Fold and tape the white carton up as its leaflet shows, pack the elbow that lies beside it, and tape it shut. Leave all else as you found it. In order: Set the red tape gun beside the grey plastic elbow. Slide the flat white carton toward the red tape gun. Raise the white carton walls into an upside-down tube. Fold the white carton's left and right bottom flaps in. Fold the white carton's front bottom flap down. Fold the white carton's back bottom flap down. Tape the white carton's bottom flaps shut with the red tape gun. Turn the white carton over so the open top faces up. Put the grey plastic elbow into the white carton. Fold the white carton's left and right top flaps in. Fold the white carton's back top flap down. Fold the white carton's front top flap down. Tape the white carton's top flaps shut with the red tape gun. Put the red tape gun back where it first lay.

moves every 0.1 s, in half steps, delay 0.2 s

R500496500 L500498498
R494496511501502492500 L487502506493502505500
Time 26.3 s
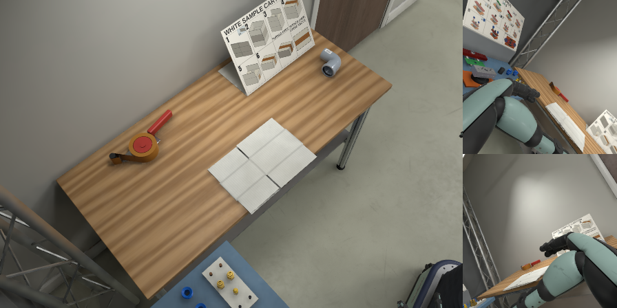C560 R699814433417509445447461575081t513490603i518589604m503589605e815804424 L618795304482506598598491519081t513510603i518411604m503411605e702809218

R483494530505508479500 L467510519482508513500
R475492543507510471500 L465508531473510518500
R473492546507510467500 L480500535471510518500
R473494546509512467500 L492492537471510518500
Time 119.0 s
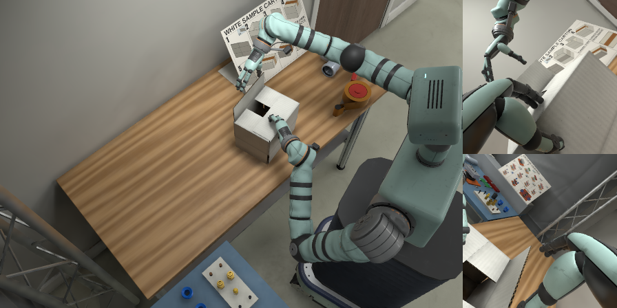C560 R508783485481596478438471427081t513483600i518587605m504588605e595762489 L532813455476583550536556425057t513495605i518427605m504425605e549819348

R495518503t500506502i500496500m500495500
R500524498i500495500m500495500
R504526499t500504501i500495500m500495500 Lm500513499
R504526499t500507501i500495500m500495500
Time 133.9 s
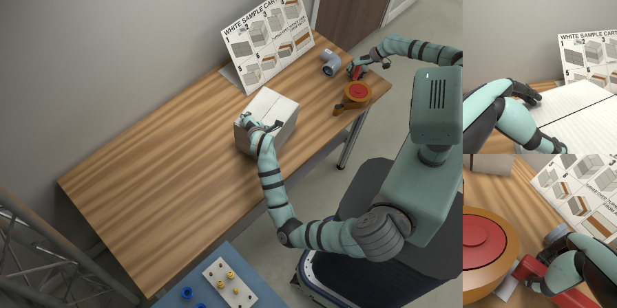C560 R622846539491597476406500533016t513525604i517554605m503554605e693777493 L516807459537574556578508438071t513502605i518419605m503419605e538810357

R492458487521498493500
R476458488521488495500
R461460492521478495500 Lt485498498
R454460495521472495500t503526489
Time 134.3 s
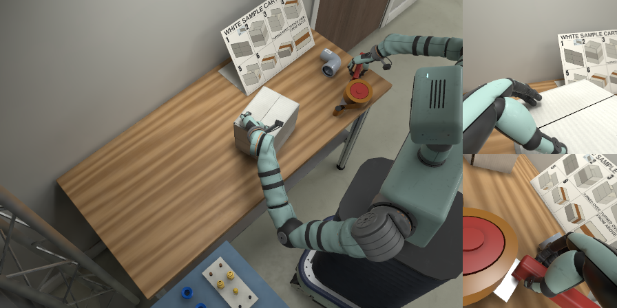C560 R621838537496600491406499533017t512524604i517553605m503553605e696765494 L516807459537574556578508438071t512502605i518419605m503419606e538810357

R454460495521470493500 Lm499503500
R454462495521472495500
R457462493521472495500
R462466486520472499500 Lt486498498
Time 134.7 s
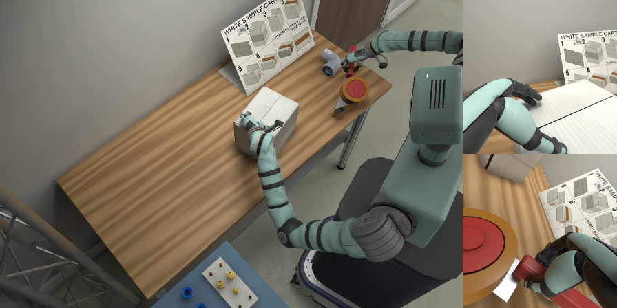C560 R612831537500600508401499514017t513524604i517553605m503553605e693760497 L516807460537574556578508438071t513503605i518419605m503419605e538810357

R467470477520474503500
R471472475520474503500
R471474475520474503500 Lm498502500
R469474475518474503500
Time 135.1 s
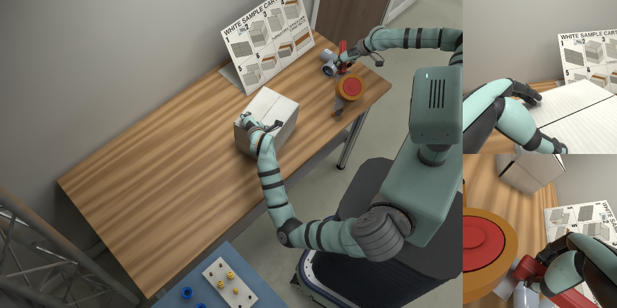C560 R603824534497597523400499493017t513524604i517553605m503553605e690759499 L516807460537574556578508438072t513503604i518419605m504419605e538810357

R471474475518474503500
R471474475518474503500
R471474475518474503500 Lt487497499
R480476473517472507500
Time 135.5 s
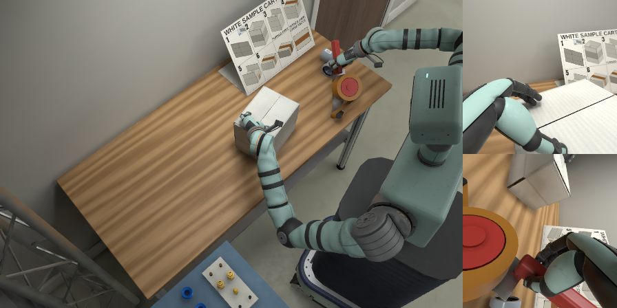C560 R597819530488593536404499472016t513524604i517553605m503553605e690759499 L516807460537574556578508438072t513503604i518419605m504419605e538810357

R488480470517472509500
R492482470515472510500 Lm498502501
R493482469515470510500
R493482469515472510500
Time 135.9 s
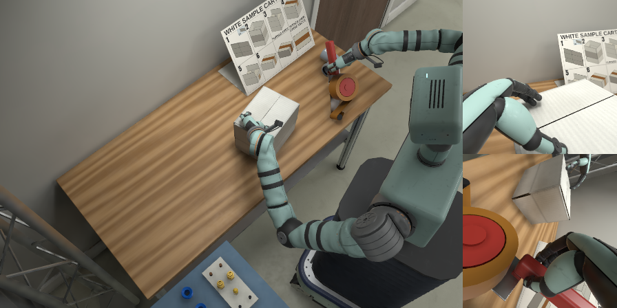C560 R592814524475586544412499453016t514524604i517553605m503553605e691760499 L516807460537574556578508438071t513503604i518419605m504419605e538810357

R490482470515472510500
R490484470515472508500 Lt488498499
R492484470515472510500
R502486472512474514500t499526489
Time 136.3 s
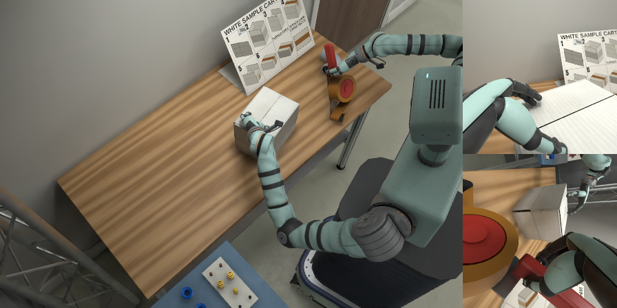C560 R590810518458578546425498434016t515524604i517553605m503552605e694765496 L516807459537574556578508438071t513503605i518419605m503419605e538810357

R514490476512474516500
R518490476512476516500
R518490478512476516500
R518490478512476516500 Lt488498499
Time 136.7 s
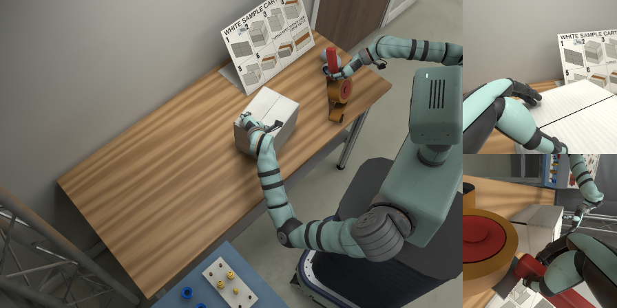C560 R591808512441568543440498420016t515524604i517554605m503552605e697774491 L516807459537574556578508438071t513503605i518419605m504419605e538810357

R519492479511476518500
R518492478509476518500 Lt489498499
R519488479509476518500
R531466481511482520500t497525489
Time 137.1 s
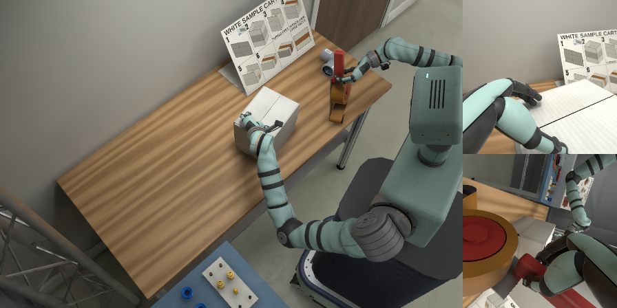C560 R595806507425556536456499410016t515524604i517554605m503552605e701784483 L516807459537574556578508438071t513503605i518419605m504419605e538810357

R541444484512488526500
R534438487510488530500e518518464 Lm498501500
R517438493508490528500e505516481
R490440502505500517500e493506503 Lt490498498
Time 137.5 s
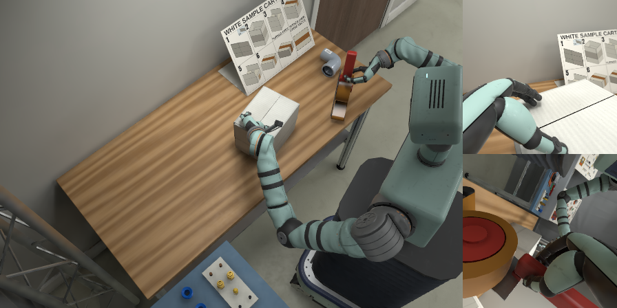C560 R601799503412539528469500405016t514524604i517554605m503552605e705790475 L516807459537574556578508438071t513503605i518419605m504419605e538810357

R462444508501510506500e486492526
R441446515498516502500e475482545
R430446518496516501500e467476556
R426446519498516502500e463468559 Lm498502501
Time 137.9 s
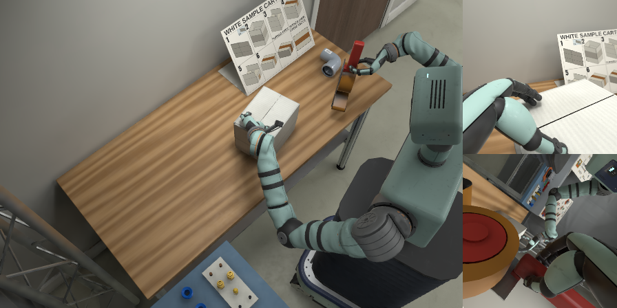C560 R600786504408526529470499405016t514525604i517554605m503553605e704791475 L516807459537574556578508438072t513503604i518419605m504419605e538810357

R424448521498518502500e460458561 Lt489498500
R426448521498518502500e459448558
R426446519498516502500e457438558 Lt489497500
R426446519498516502500e453426555
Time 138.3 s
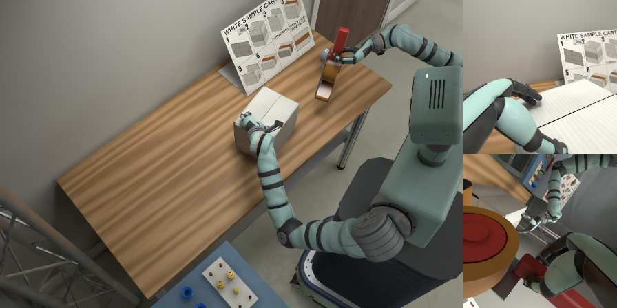C560 R584775509412526540458497409016t514525604i517554605m503553605e696784488 L516807459537574556578508438071t513503604i518419605m504419605e538810357

R424448519498516502500e450418551
R424446519498516502500e447410544 Lm497502500
R432450518498516502500e448412534
R460466512500510502500t497525490m501490496e469444517
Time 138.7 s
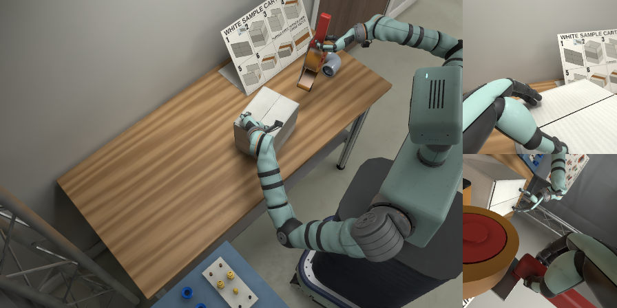C560 R568764514417526549448494415016t513525604i517554605m503553605e685768501 L516807459537574556578508438071t514503605i518419605m504419605e538810357

Re491480505
hold
R502496498500502500500
R498494498
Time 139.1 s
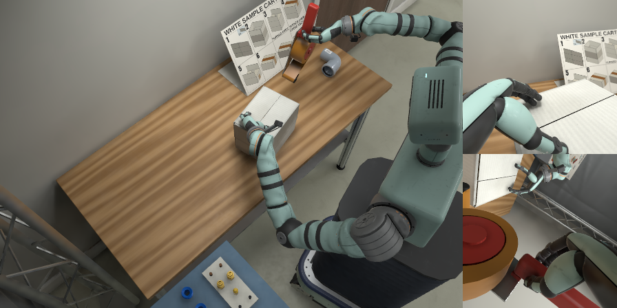C560 R559758517420526555442493419016t513525604i517554605m503553606e678756505 L516807460537574556578508438071t514503605i518419605m504419605e538810357

hold
hold
Lt489497499m497501501
R500496500 L500512500
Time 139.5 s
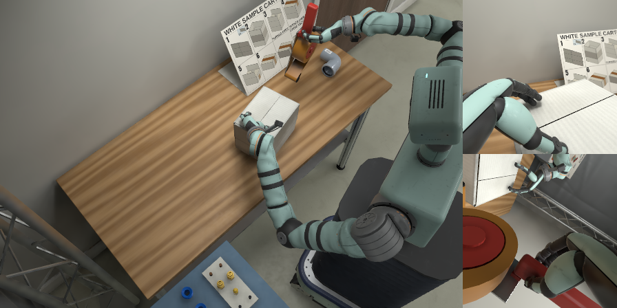C560 R559758517421526555441493419016t512525604i518554605m503553606e678755505 L516807459537574556578508438071t513503605i518419605m503419605e538810357

R500496502 L500512502 B500502500
R499496504 L501512504 B499503500
R499496504 L501512504 B499504499
R501496506502500500500 L503512507 B499505499
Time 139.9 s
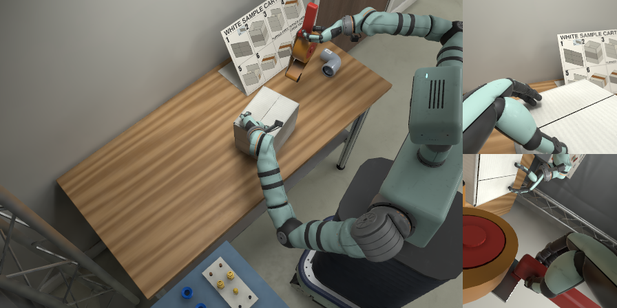C560 R559758517421526555441493419016t512525604i518553605m503553606e678755505 L516807460537574556578508438071t513503605i518419605m503419605e538810357

R501496508 L504512511t489498499 B498507499
R502496510 L504514513 B497508499
R502496512 L504514513 B498508499
R504496515500498500500 L506512515m498502500 B498509499
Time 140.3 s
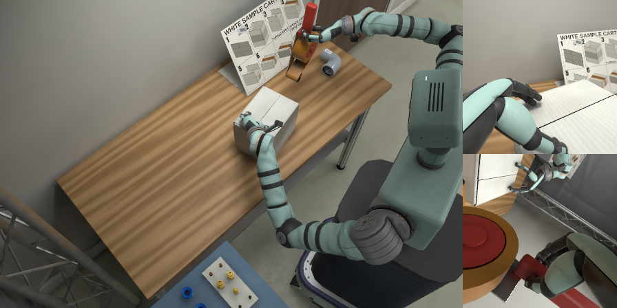C560 R559758517421526555441493419016t512525604i518553605m503553606e677758503 L516807460537574556578508438071t513502605i518419605m503419605e537809356

R501498518 L505512517500498500500t490499499 B497511498
R501496520 L505514519 B497512498
R503494519 L507512519500498502500t490498499 B497512498
R505496519 L507512521 B496513499
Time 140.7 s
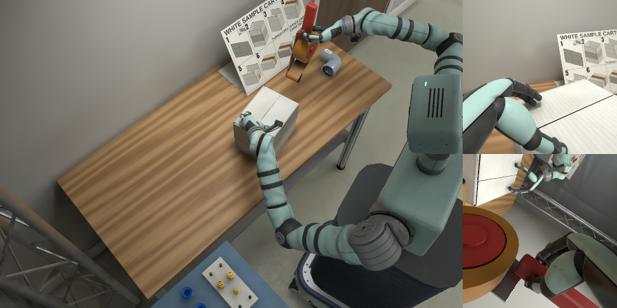C560 R559758517420526555442493419016t512525604i518553605m503553606e675762498 L516807460537574556578508438071t513503604i518419605m503419605e537808355

R507496523t500525490m501489495 L508512524 B496514499
R505496523 L509512522 B496514498
R502496525 L507512523500498502500t490498499m498502501 B496514498
R504496527502498500500 L508512526 B496515498
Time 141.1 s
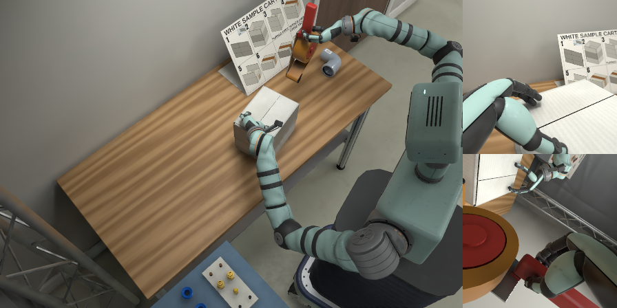C560 R559758517421526555442493419016t512525604i518553605m503553606e673766492 L516807460537574556578508438071t513503604i518419605m503419605e536807354

R506496527 L508512526 B496516498
R506496527 L508512526 B496516498
R504494525 L508512526500498502500 B495516497
R504494527 L508512528 B495516497
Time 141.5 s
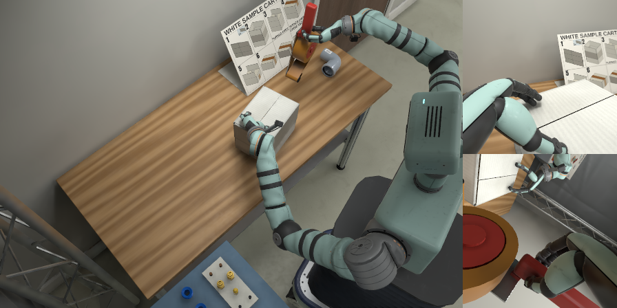C560 R559758517420525555442493419016t512525604i518553605m504553606e669769486 L516807460537574556578508438071t513503604i518419605m503419605e535805353

R506496527 L508512526 B496516498
R506498527 L508512528498498500500m499502500 B496516498
R504496527500498498500 L508512528 B496516498
R506496527 L508512526 B496515498
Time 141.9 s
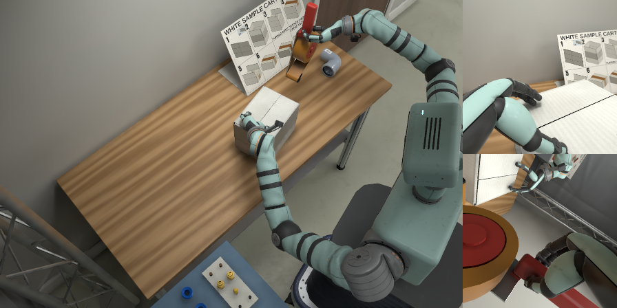C560 R559758517421525555441493419016t512525604i518553605m504553606e665771479 L516807459537574556578509438071t513502604i518419605m503418606e534802352

R506496525 L508512524 B496515498
R506496525e489496504 L508512524500498502500 B496515498
R505496523e487496504 L507512523m498502501 B496514498
R503496523e485498504 L507512521t490498500 B496513498
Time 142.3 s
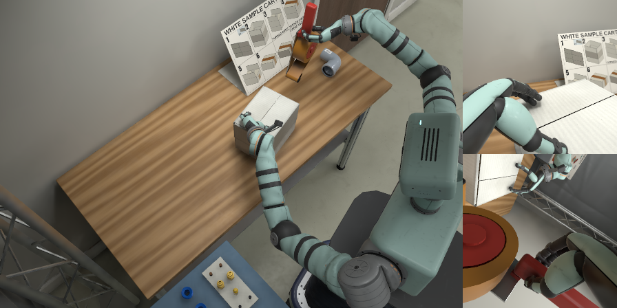C560 R559758517421526555442493419016t512525604i518553605m504553606e660772473 L516807460537574556578508438071t513503604i518419605m504419605e533799351

R505496523500500500500e485498504 L507512521 B496513498
R505496521e487498504 L507512521 B497513499
R503496519t501525490e487498504 L507512517m497502500 B497511499
R501496516e487498504 L504512515500498502500t490498499 B497510498
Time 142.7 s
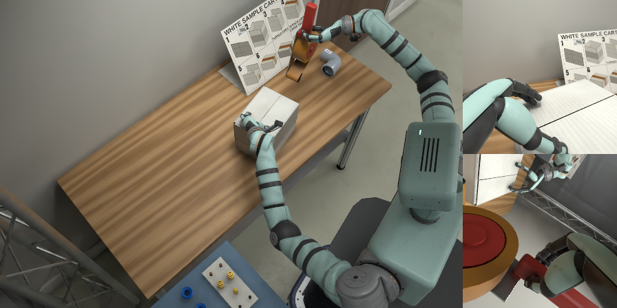C560 R559758517421526555442493419016t512525604i518553605m504553606e656771467 L516807459537574556578508438071t513503605i518419605m504419605e532795349

R504496515e487498504 L504512515 B497510498
R504496513502498500500e487498504 L506512513 B498509499
R502496510e489496504 L504512511 B498507499
R500496510500500500500 L501512508 B498506499
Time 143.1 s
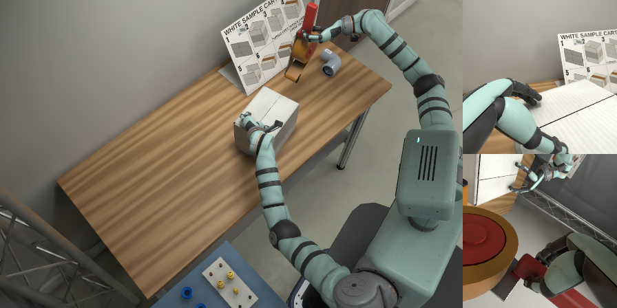C560 R559758517421526555441493419016t513524604i518553605m504553606e653771463 L516807459537574556578508438071t513503605i518419605m504419605e531792349

R503496509 L503512507 B499505500
R501496504 L501512504m497502501 B499504500
R500496502 L500512502t491498499
R500496500 B500501500
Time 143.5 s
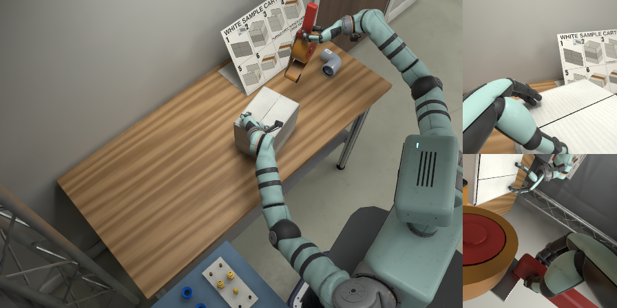C560 R559758517420526555442493419016t513524604i518553605m504553606e650770461 L516807459537574556578508438071t513503605i518419605m504419605e531790348

hold
hold
L498512498
hold
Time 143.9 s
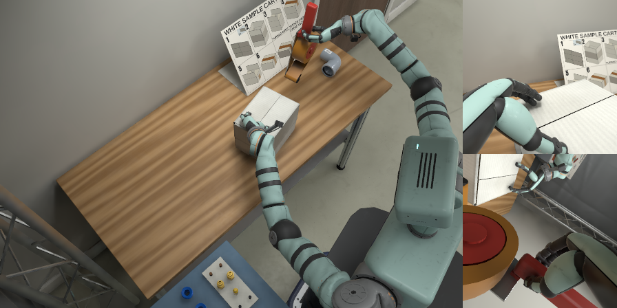C560 R559758517421526555442493419016t513524604i518553605m504553606e650770460 L516807459537574556578508438071t513503604i518419605m504419605e531790348

hold
R489518482494500501500 L498498498500500500500
R483540469488500502500
R489544478489500504500 Lt492498500
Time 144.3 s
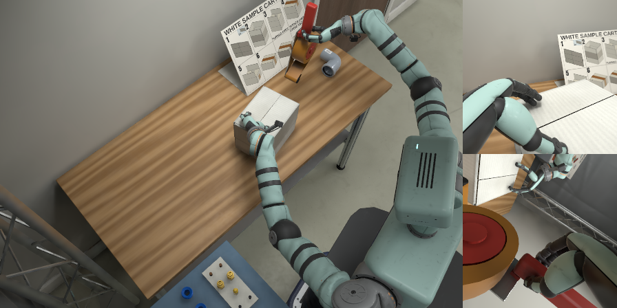C560 R558758516421526555442493419016t513524604i518553605m504553606e650770460 L516807459537574556578508438071t513503604i518419605m503419605e531790348

R498540490491500507500 Lt493498500
R501538494491498507500
R497532491491498507500 Lt494498500m499502500
R490522484493500505500 L501504496
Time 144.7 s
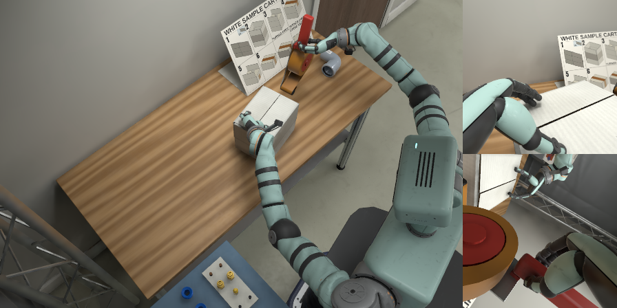C560 R556769513419528552442483420016t513524604i518553605m504553605e651777458 L516806460537574557578508438071t511502605i518419605m502419606e531790348

R485514477495500503500
R482508471
R481502469498500502500e503508496 Lt498500500i500501500m500501500
R487498480e500502498 Lt500496501i500504501m501502500
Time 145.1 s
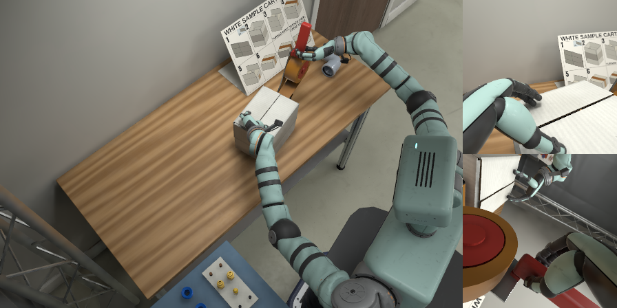C560 R554775510418527551443477421016t513524604i518553605m504553606e650783456 L516806460537574557578508438071t511502605i518419605m503419605e531790348

Lt501492501i500506501m501503500
R501496496t504525490m500488494 Lt501491501i500506501
Lt500490501i500505500m499504500
Li500502500
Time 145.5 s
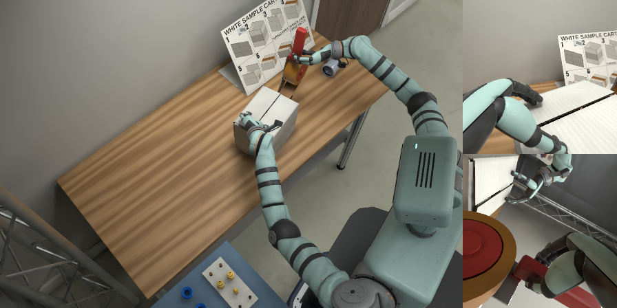C560 R551775507418527551443476421016t511525604i518553605m504554606e651784456 L515807460537574557578508438067t514501605i518423606m505418605e531790348

Lt498495500
R501494496 Lt498498500i500497500m499503501
Lt498501500i500496500
Rt505525490 Lt497502499i500496499m499502500
Lt497503499
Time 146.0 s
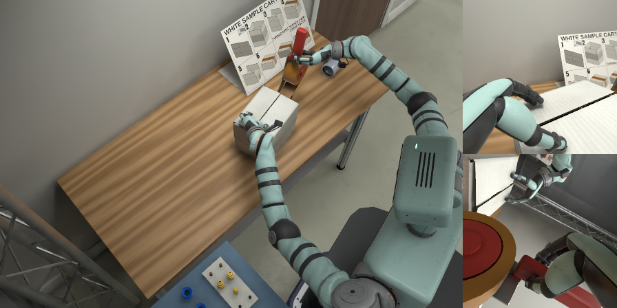C560 R552775507418527551443476421016t511525604i518553605m505554605e651784456 L515807460537574557578509438062t515496606i517425606m504419605e531790348

Lt497501499
Lt497501499i500499500
Lt497502500i500499500m499501501
R498496490498500502500t506530486i499482492m499486493 Lt497503500i500498500m499500501
R489496478495500503500t506531485
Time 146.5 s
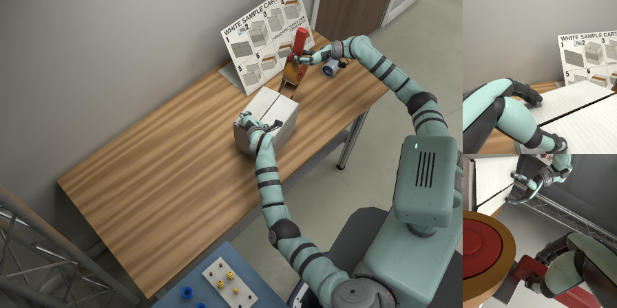C560 R552775507418527551443476421016t512524604i518553605m505554605e651784456 L515807460537574557578509438065t515498605i518422605m504419604e531790348

R482496471495500505500t507532485i499482492m499485493
R479494468493500505500m500485493
R479494468493500503500t510532485 Lt497503499
R481494469495500503500
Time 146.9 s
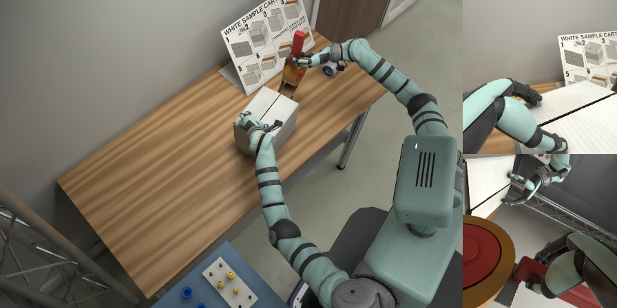C560 R549775503418527550444474422016t509524604i519551604m503554605e651786455 L515807460537574557578509438066t516498605i518420605m504419605e531790348

R482494471495500505500
R484492473t514533484i497485493m500483492
R486492475
R486490475495498503500e497496504
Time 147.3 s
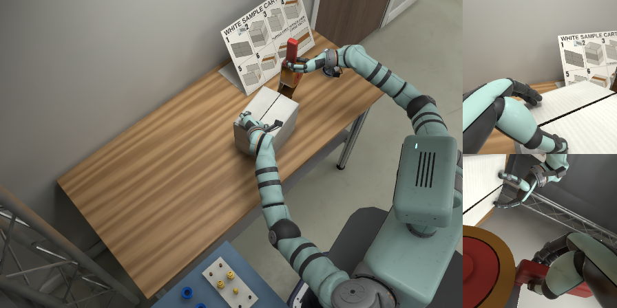C560 R545775497417527550444470423016t506524604i520550604m504555606e651787454 L515807460537574557578509438067t516499605i518420605m504419605e531790348

R489488480t518533484m500482491e497496504
R496484489
R499482496t520533484i498486494
R499482496
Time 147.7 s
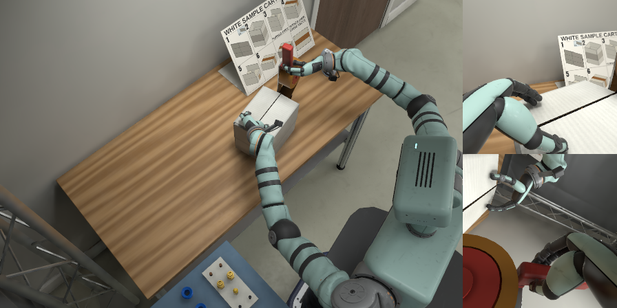C560 R542774493417527549445468423015t504525603i518549604m505556606e651786455 L515807460537574557578509438067t516499605i518420605m504419605e531790348

R501482496t521534483
R500482498
R500484498t523534483i500486494
R501490496
